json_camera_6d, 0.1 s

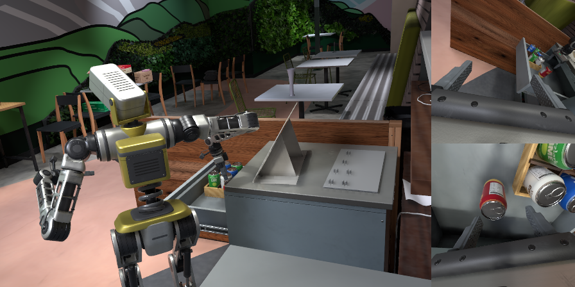R 52 163 2031, 35 89 30, -1 -31 95, 81. L -617 148 1794, 49 1 87, 85 -20 -48, 110. Base. Camera 950, -10 -95 -31
{"right": {"position": [0.052, 0.163, 2.031], "rotation": [-0.937, 0.334, 0.100, -0.009, -0.312, 0.950], "gripper": 0.081}, "left": {"position": [-0.617, 0.148, 1.794], "rotation": [-0.168, -0.980, 0.105, 0.853, -0.198, -0.482], "gripper": 0.110}, "base": [0.000, 0.000, 0.000]}

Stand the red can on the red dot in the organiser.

{"right": {"position": [0.046, 0.170, 2.011], "rotation": [-0.916, 0.393, 0.083, -0.043, -0.302, 0.952], "gripper": 0.081}, "left": {"position": [-0.617, 0.148, 1.794], "rotation": [-0.168, -0.980, 0.105, 0.854, -0.198, -0.482], "gripper": 0.110}, "base": [0.000, 0.000, 0.000]}
